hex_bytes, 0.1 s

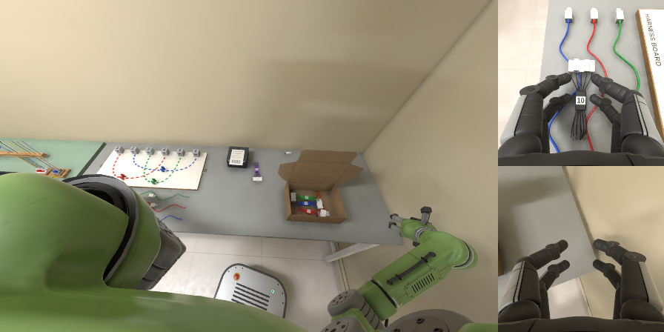R 625 672 218, 40 75 53, 91 -22 -36, 37, tips 18 -27 146, 18 27 147, -18 27 147, -18 -27 146. L -711 788 329, -64 77 4, 7 0 100, 29, tips 18 22 147, 18 -23 147, -18 -23 147, -18 23 147. Base. Head 19 53. Camera 823, 0 80 60, 100 0 0

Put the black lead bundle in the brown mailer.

800800800800800800B448008008008008008008008008008008008007EB800826800800800EA480080F7FA800800800800800800800800800800800800800800
